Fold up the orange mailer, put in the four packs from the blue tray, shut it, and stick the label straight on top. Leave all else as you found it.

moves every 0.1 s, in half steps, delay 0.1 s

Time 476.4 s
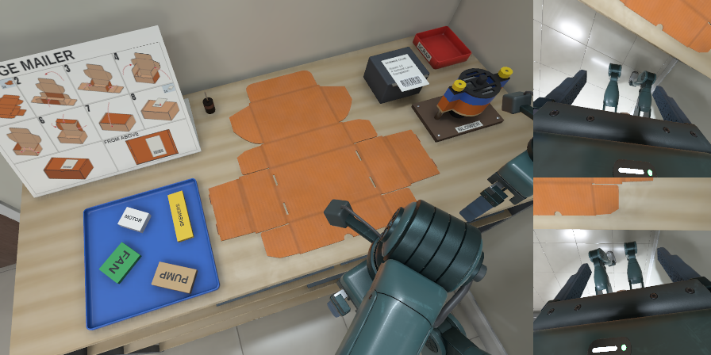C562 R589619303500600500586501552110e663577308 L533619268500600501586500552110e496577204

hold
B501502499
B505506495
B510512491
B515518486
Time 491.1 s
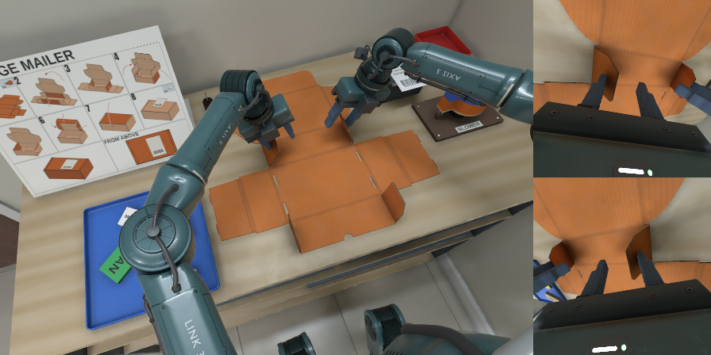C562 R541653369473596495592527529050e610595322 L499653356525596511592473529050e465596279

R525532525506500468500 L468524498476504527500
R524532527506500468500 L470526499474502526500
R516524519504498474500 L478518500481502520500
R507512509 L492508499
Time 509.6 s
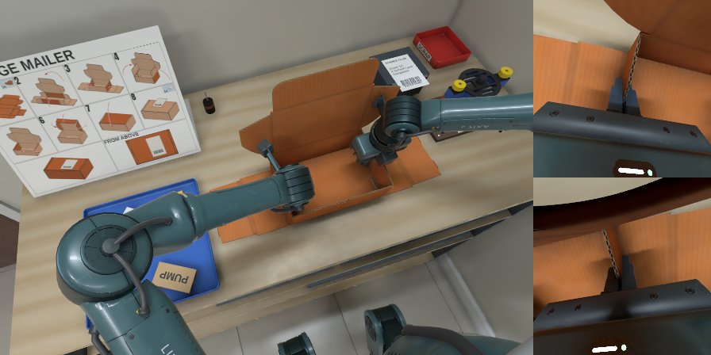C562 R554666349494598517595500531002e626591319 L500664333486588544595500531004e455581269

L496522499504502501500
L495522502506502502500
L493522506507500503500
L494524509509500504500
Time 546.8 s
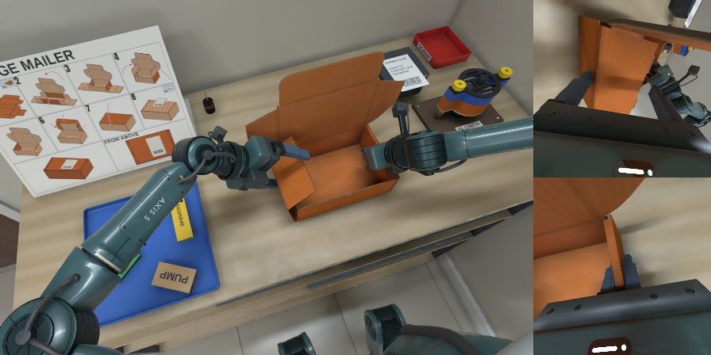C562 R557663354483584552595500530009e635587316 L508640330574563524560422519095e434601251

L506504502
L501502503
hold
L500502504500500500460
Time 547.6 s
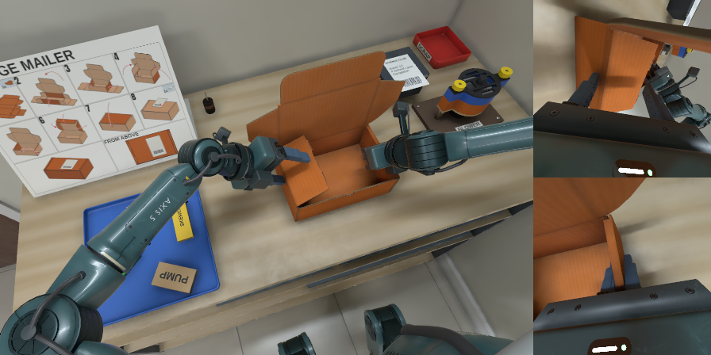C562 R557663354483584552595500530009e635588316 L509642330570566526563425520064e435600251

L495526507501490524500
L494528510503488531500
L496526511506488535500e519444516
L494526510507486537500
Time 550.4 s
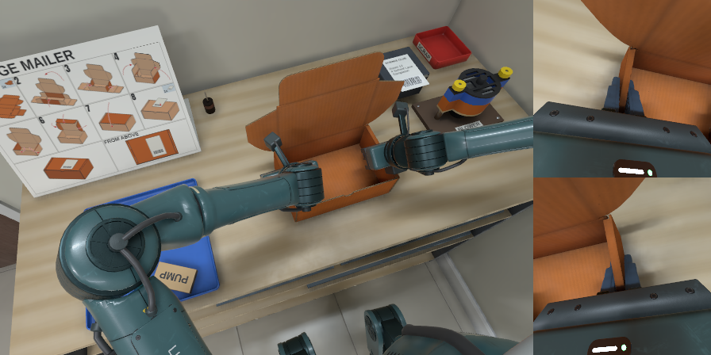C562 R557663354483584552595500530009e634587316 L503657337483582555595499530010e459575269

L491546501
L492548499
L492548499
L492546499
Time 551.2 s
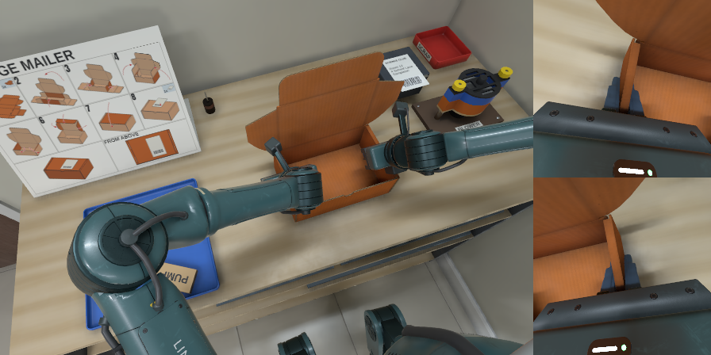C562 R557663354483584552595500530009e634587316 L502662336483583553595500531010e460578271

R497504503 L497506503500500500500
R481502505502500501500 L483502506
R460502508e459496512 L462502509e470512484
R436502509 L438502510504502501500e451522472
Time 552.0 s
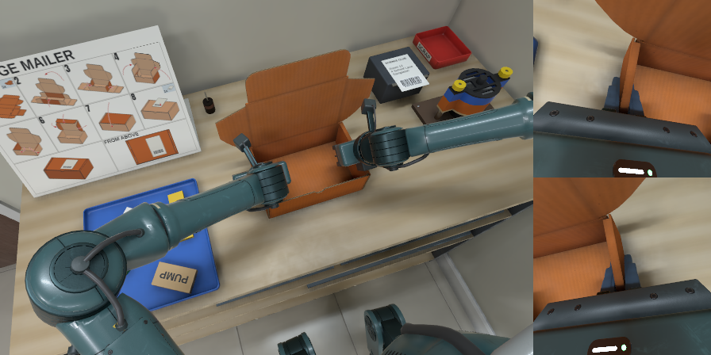C562 R540663356484584552595500530009e617587320 L485662339483583553595500530009e447583263

R488502502
hold
hold
R499506502502500501521 L499506502503500499540
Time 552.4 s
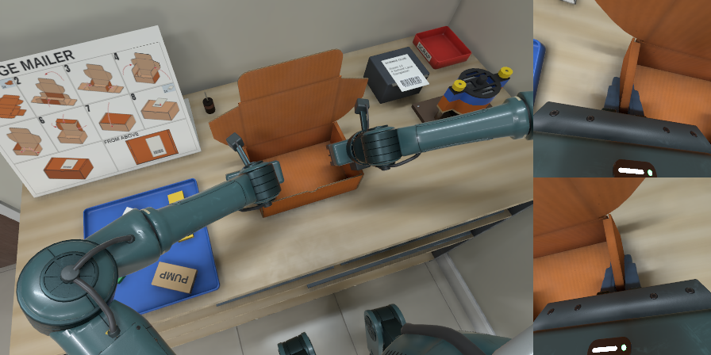C562 R539663356484584552595500530009e616587320 L484662339483583553595500530009e446584262

R499508502 L499508502502500501540
R499508502 L499506502502500501540
R501498498500500500500 L500498500500500500539
R507466488493500497500 L505466487491500496500
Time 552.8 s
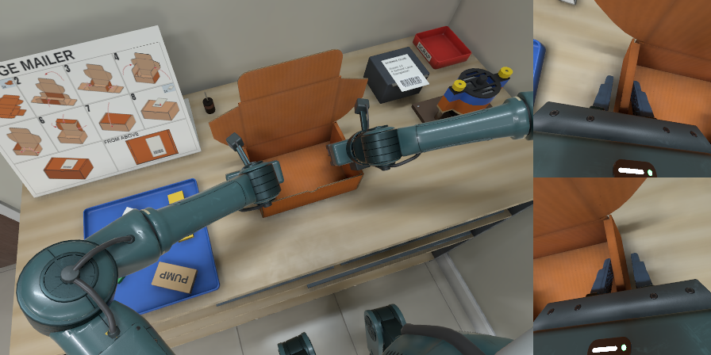C562 R539662356484584552595500530030e616587320 L484662339483583553595500530039e446584262

R511428477483500493500 L509426473481500494500
R514404469477500493500 L510404465475500492500
R518408471474502494500 L502410462473498491500
R526424483471520502500 L465442458474484490500
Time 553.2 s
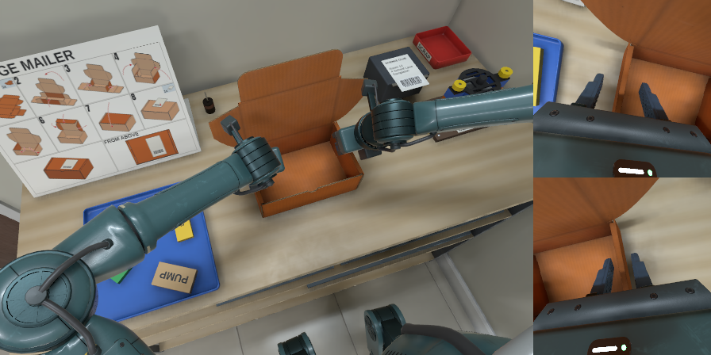C562 R542645350488592538596501530030e621579317 L485644332488592538595500531060e445575256

R533438492468542509500 L424474453477468489500
R536448497468552511500 L402494450479462487500
R537448500469554513500 L399498447479462487500e463508447
R537446500469554513500 L401500445482464491500e468508446
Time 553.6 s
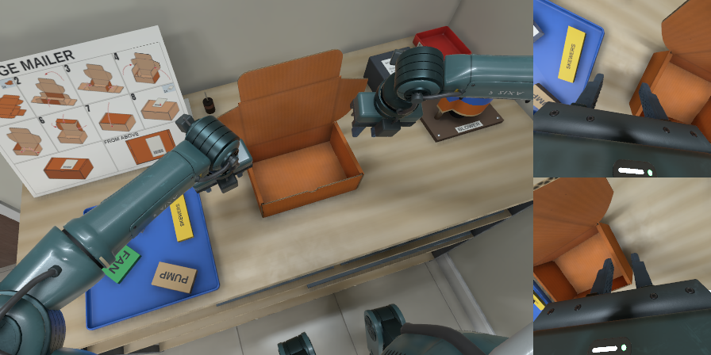C562 R548634349490597522599511499030e625576316 L469641323489597522586498551060e439576249

R538446498469552513500 L404504444487468495500e468514444
R535448499467552513500 L405512441491474496500e467520437
R535446499467552513500 L408516440494476498500e468522434
R535446499469554513500 L410520438498478499500e468536429
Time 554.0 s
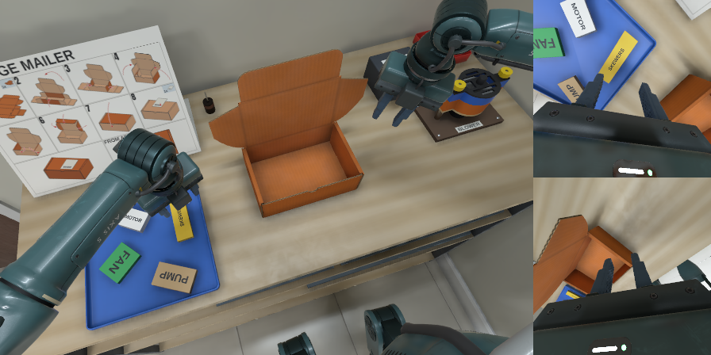C562 R557621348482598501587516453030e633574313 L446643309490599510571500570060e430580232

R531448497471550512500 L410522438500480500500e471546428
R520468499482530508500 L411522437500480500500
R506490500 L410522438499480502500
L410522438499480502500
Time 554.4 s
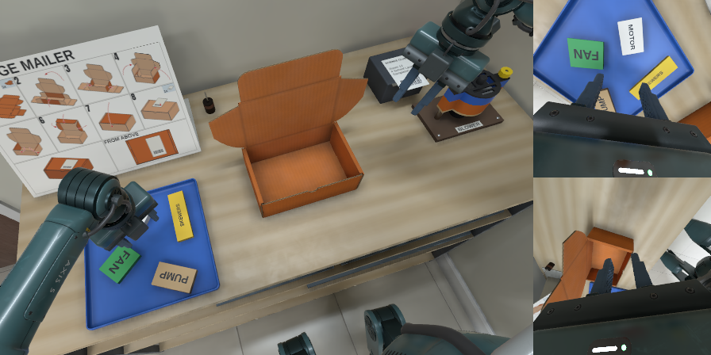C562 R561613348475597492572513432030e636574311 L429647298489599509561499579060e425587220

L416520441500482500500
R500502500500500500500 L448512462500490500500
hold
L499500502
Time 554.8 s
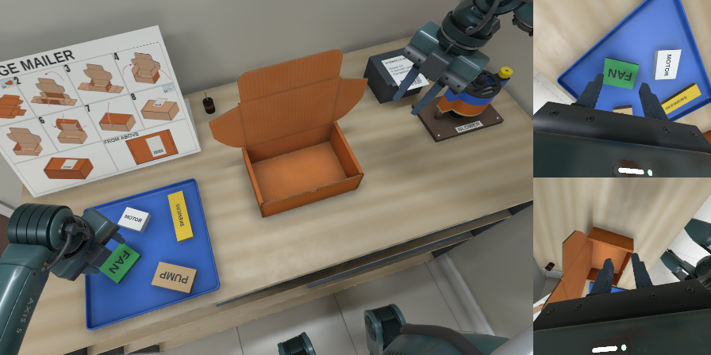C562 R561613348475597492572513432030e636574311 L415650288489599508553499585060e424594209

hold
hold
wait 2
R501500498
hold
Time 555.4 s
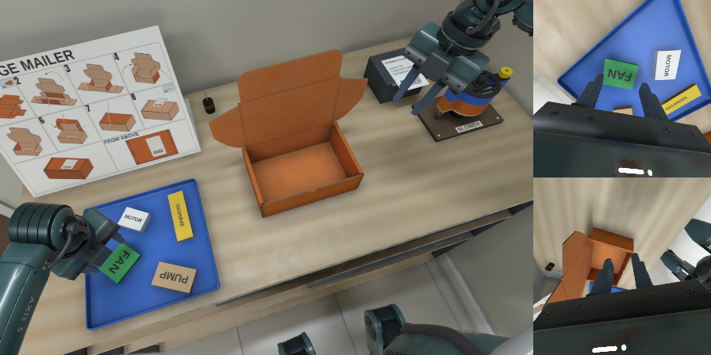C562 R561613348475597492572513432030e637574311 L415650288488599508553500585060e424594209

hold
hold
L500518500500500500529
L501534498
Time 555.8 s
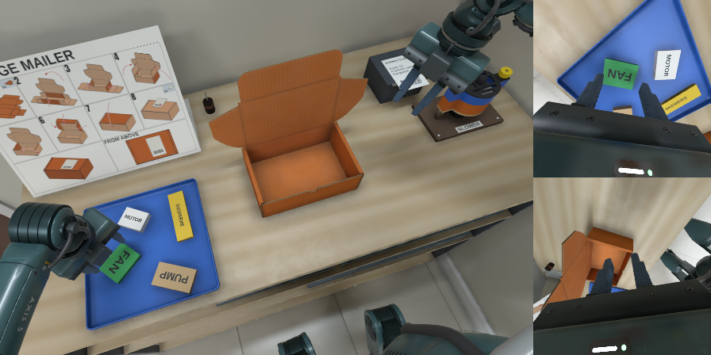C562 R561613348475597492572513432030e637574311 L415651288488599508553499585060e424594209

L501542496
L501540496
L499540497
L498538499e499514504
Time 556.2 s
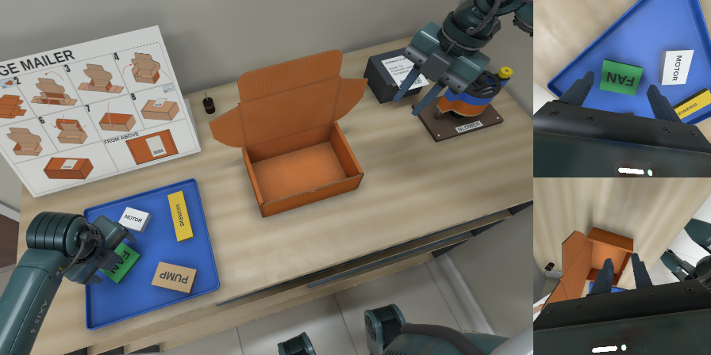C562 R562613348475597492572513432030e637574311 L415660288488599508553500585089e423596209

L500528500e499514504
L500518500
L500508500
L500504500500498500500
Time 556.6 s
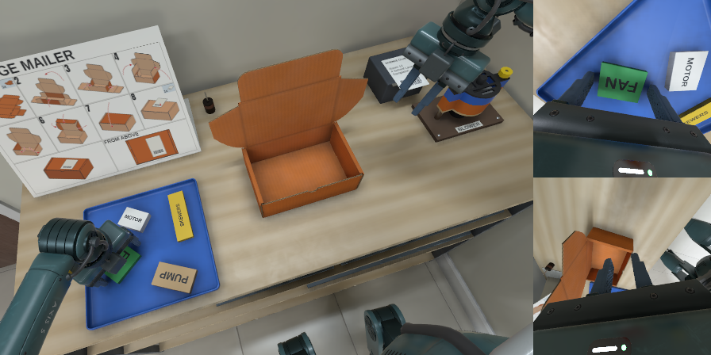C562 R561613348475597492572513432030e637574311 L415665288488599508553500585089e423598210

hold
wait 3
L500498500
hold
hold
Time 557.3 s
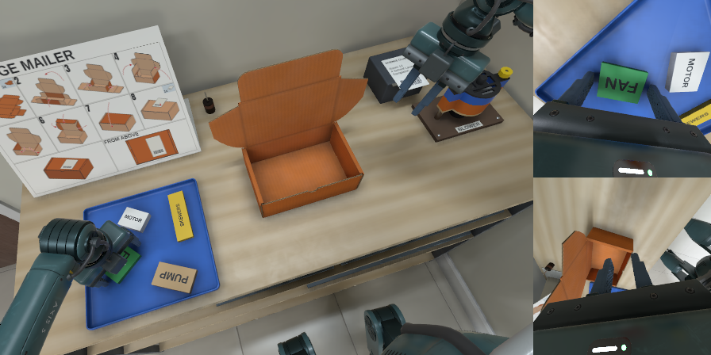C562 R561613348475597492572513432030e637574311 L415665288488599508552500585089e423598210

hold
L500500500500500500497
hold
hold
L500500500500500500497
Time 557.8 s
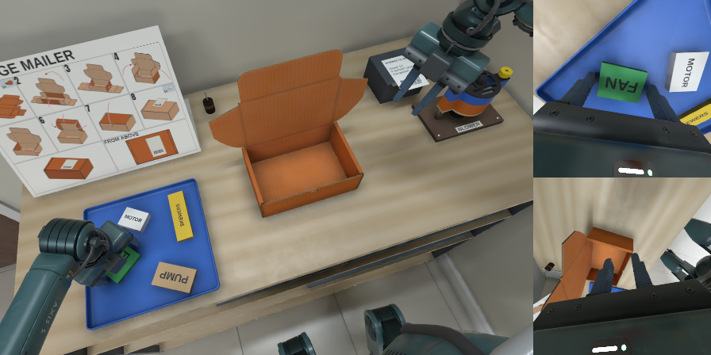C562 R561613348475597492572513432030e637574311 L415665288488599508552500585086e423598210

hold
L500500500500500500497
hold
L500500500500500500497
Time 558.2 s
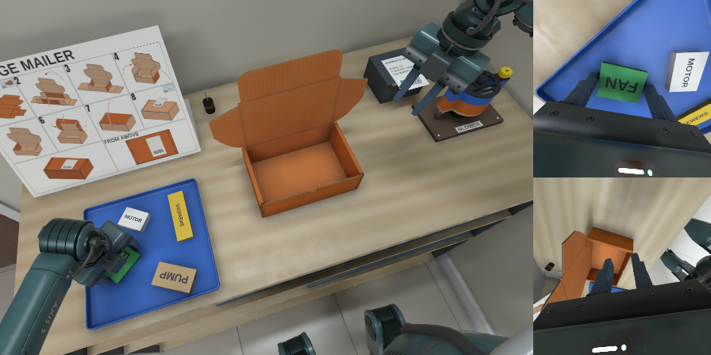C562 R561613348475597492572513432030e637574311 L415665288488599508552500585080e423598210

hold
L500500500500500500497
hold
L500500500500500500497
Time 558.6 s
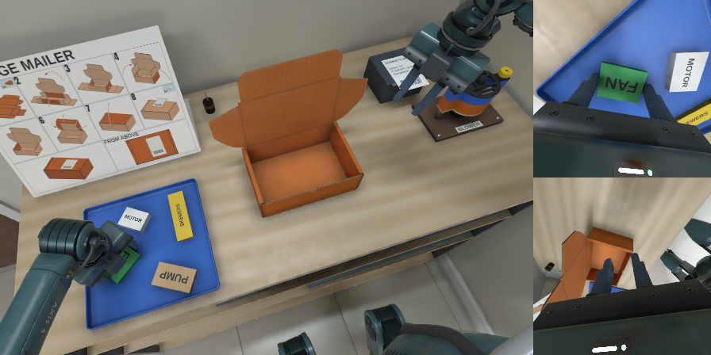C562 R561613348475597492572513432030e637574311 L415665288488599508552500585074e423598210

hold
L500500500500500500497
hold
L500500500500500500497
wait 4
L503448503500502500500
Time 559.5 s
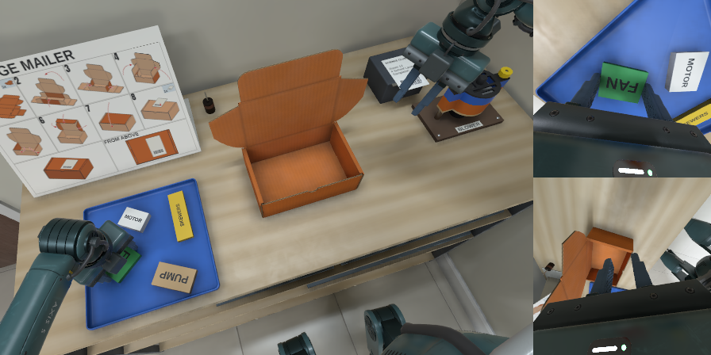C562 R561613348475597492572513432030e637574311 L415665287488599508552500585068e423598210

L513402510500504500500
L542398530500514500500
R500500500 L572428552498524499500
L590454566498528499500e509460568
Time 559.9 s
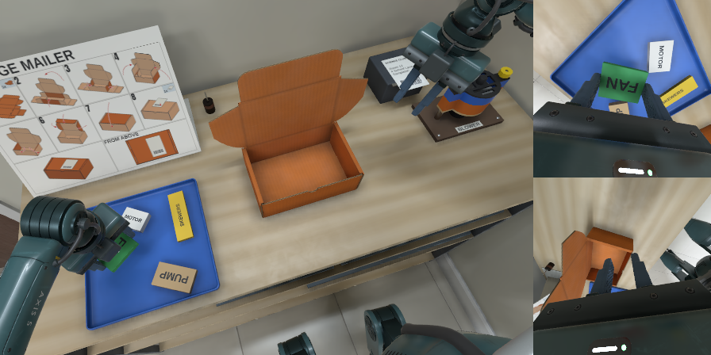C562 R561613348475597492572513432030e637574311 L423646293489599509560500580068e424593214

L597470569500530500500e514458572
L601476570500532500500
L602478573500532500500
R500500500 L605482572500530500500
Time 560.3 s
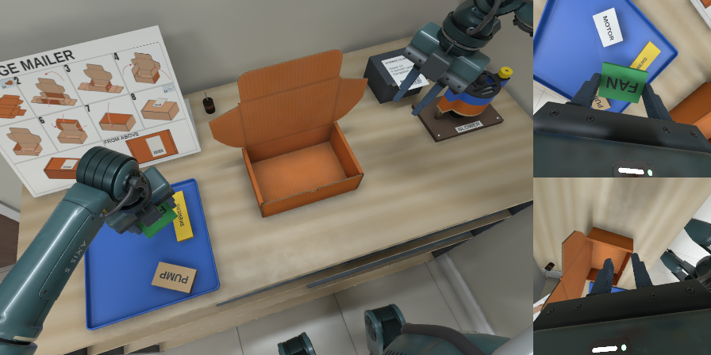C562 R561613348475597492572513432030e637574311 L445640308491599510577501564068e428585231

L607484566501526498500
L609488561501522498500e543476582
L611496557501518498500e550478580
L612500553502516501500
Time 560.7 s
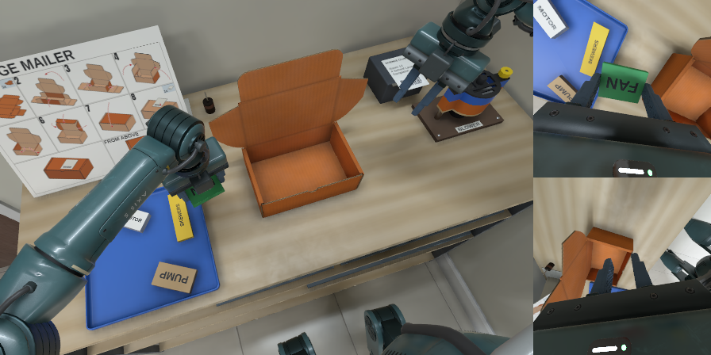C562 R561613348475597492573513432030e637574311 L469638322493599512587500550068e438580249

L616502550502514501500
L614502550501512498500
L616502550501514498500
L616502550500514500500e582496569
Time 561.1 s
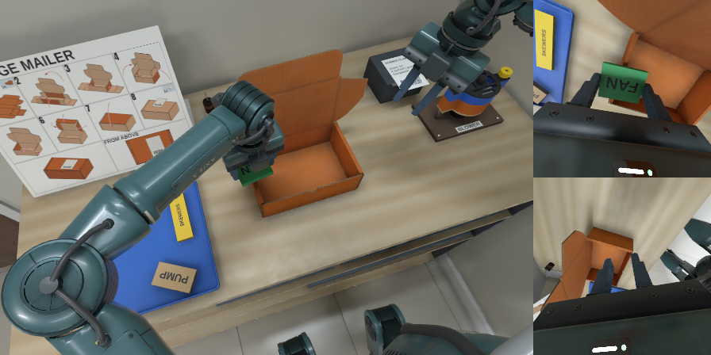C562 R561613348475597492572513432030e637574311 L491638331494599512591500542068e448579262

L616502550500512500500e590498566
L612506549503512499500e590506560
L604516546503512499500
L570546530500508500500
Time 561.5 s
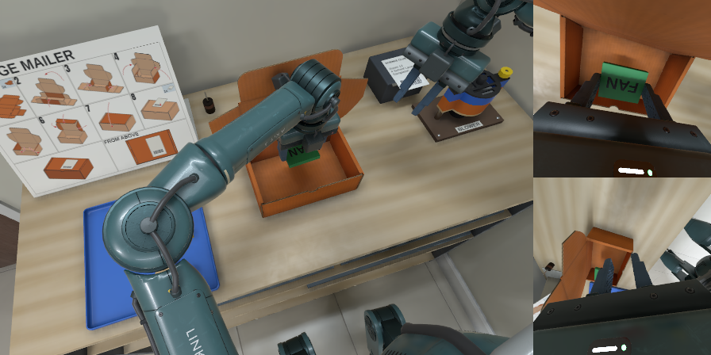C562 R561613348475597492572513432030e637574311 L515639341495599513594500533068e467579276

L533574513500504500500
L509592504
L502588501
L500576500
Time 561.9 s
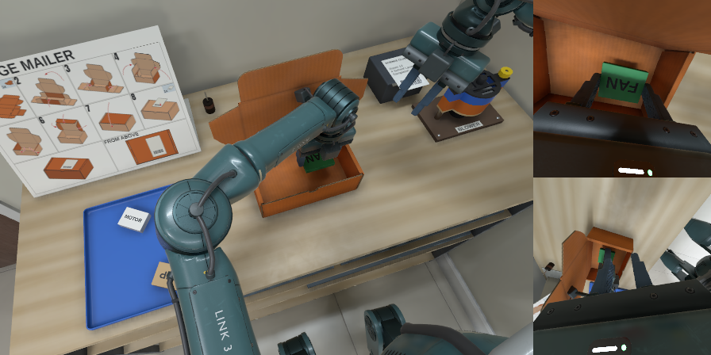C562 R561613348475597492573513432030e637574311 L522655344495599513595501530068e476587282

L500556500
L498530499
hold
hold
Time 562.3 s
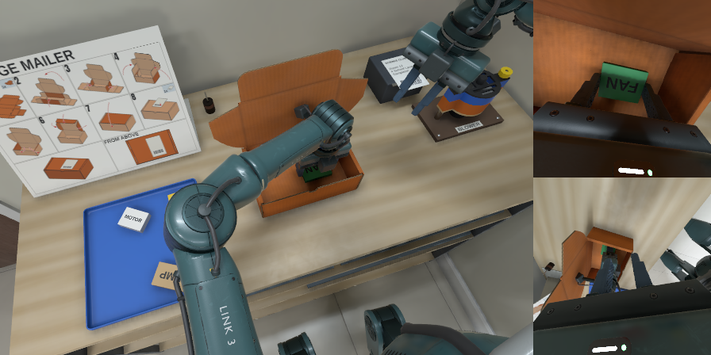C562 R561613348475597492572513432030e637574311 L523665344495599513595500530069e476593283

L498500499500500500515
hold
L500498500
L500488500
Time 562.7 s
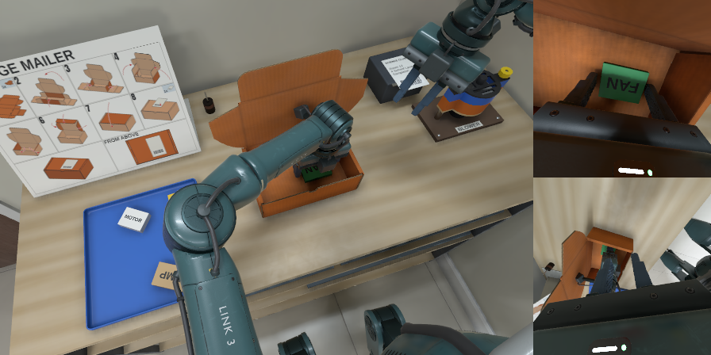C562 R561613348475597492572513432030e637574311 L522665344495599513595500530084e476593283

L501452498
L502412494
L503392493e498438484
L496396490500498500500
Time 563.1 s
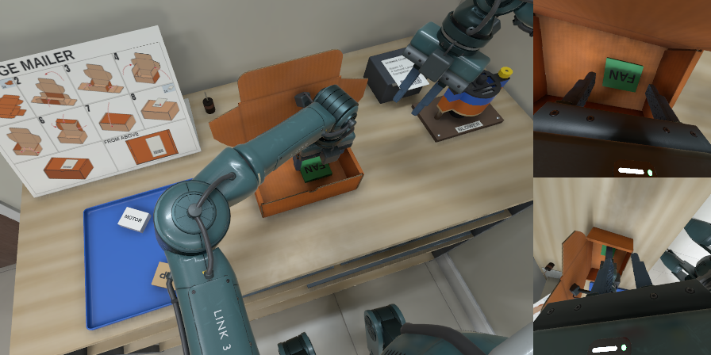C562 R561613348475597492572513432030e637574311 L523652343496599513595500530084e475589282

L458436477500490500500
L415476464500480500500
L392498459498476499500
L392500457498476499500
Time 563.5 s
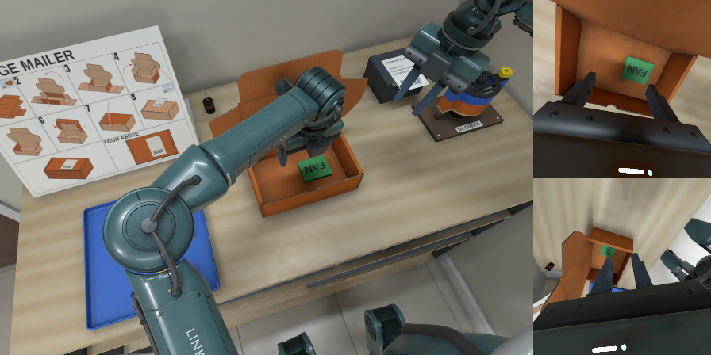C562 R561613348475597492573513432030e637574311 L508640337494599513591500541084e462579273

L396500458500474500500
L394500458499474502500e432494438
L394498458499476502500e439494437
L394498458500476500500e442498434
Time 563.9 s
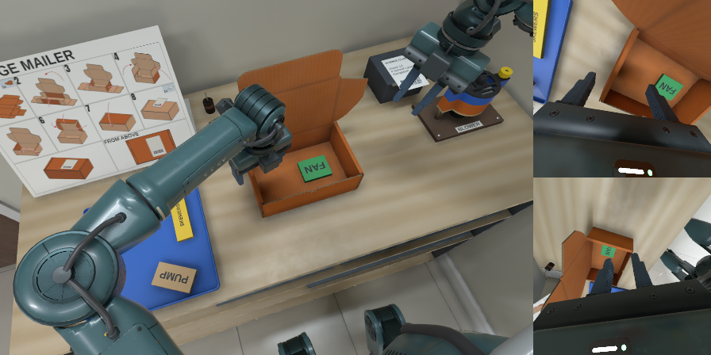C562 R561613348475597492572513432030e637574311 L488640329492599512583500556084e450579264

L394500458500474500500
L393502460497474501500
L392504463497472501500
L392508468500472500500
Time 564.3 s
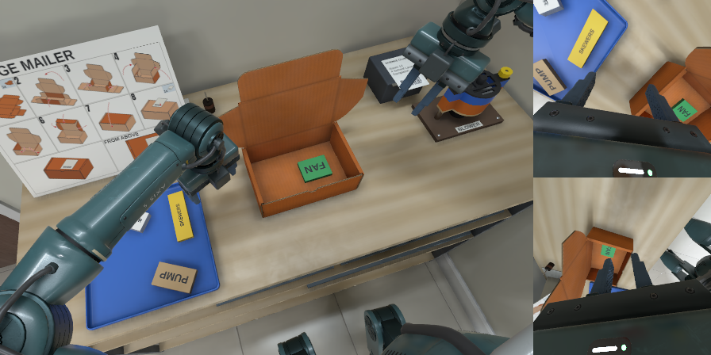C562 R561613348475597492572513432030e637574311 L462641319490599510569500572084e436581247

L388516473500468500500
L389524477499466502500e479516461
L391528482499466502500e484514470
L392526485499466502500
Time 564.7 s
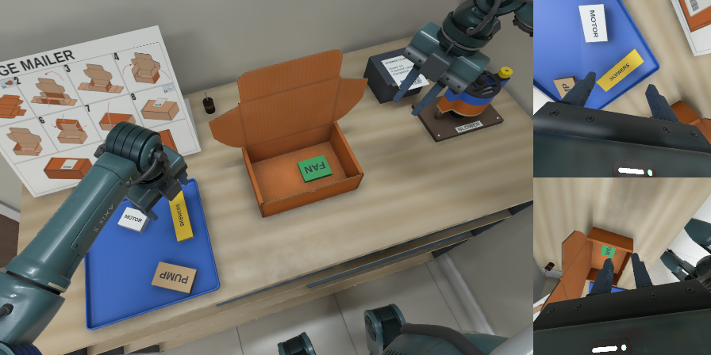C562 R561613348475597492572513432030e637574311 L441644315488599507552500585084e431584239

L392530485500466500500
L398528485500468500500
L436516492499480502500
L477506497
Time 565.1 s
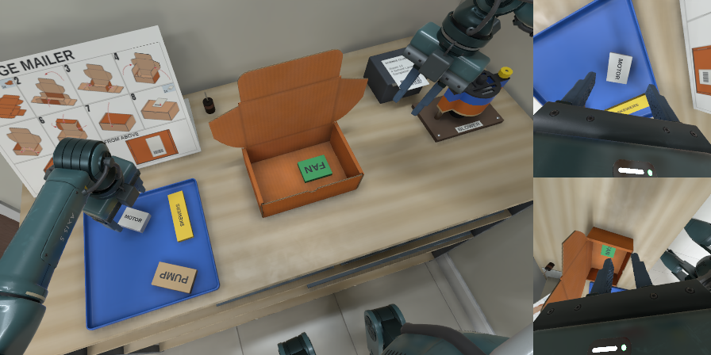C562 R561613348475597492572513432030e637574311 L418650312487599504529500596084e428589235

hold
hold
hold
hold
L500512500500500500497
